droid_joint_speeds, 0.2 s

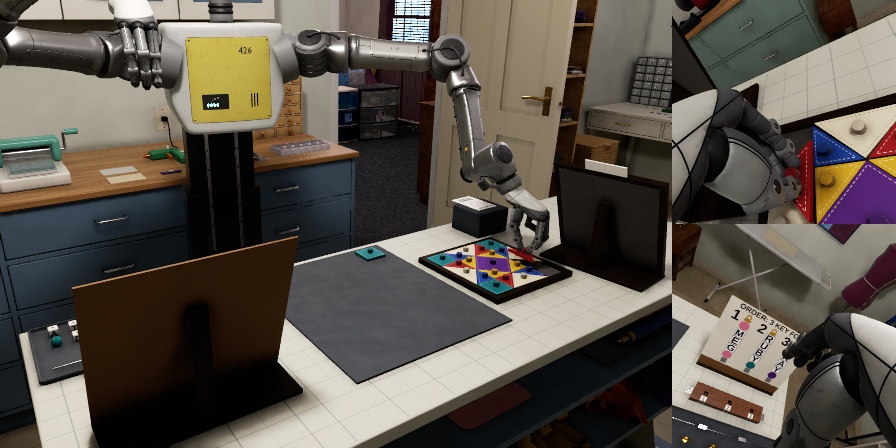R joints 72 72 -29 115 -102 102 -126, 531 -238 1318, 0 0 -100, 100 0 0, 104, tips 9 -10 133, 25 112 135, 7 113 135, -11 113 131. L joints 59 80 -107 88 28 -30 110, 614 613 882, -1 -1 -100, -82 -57 1, 5, tips 17 -39 134, 26 -62 136, 7 -59 135, -11 -46 60. Torso joints 825. Base. Camera 1603 -327 1423, -86 37 -35, 39 92 0

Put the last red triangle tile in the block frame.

[0.00, 0.00, 0.00, 0.00, 0.00, 0.00, 0.00, 0.00, 0.000, 0.000, 0.000, 0.000, 0.000, 0.000, 0.000, 0.000, 0.000, 0.000, 0.000, 0.000, -0.08, -0.07, 0.04, -0.24, 0.06, 0.13, -0.02, 1.00, 0.000, 0.000, 0.000, 0.000, 0.000, 0.000, 0.000, 0.000, 0.000, 0.000, 0.000, 0.000, 0.000, 0.000, 0.000, 0.00]
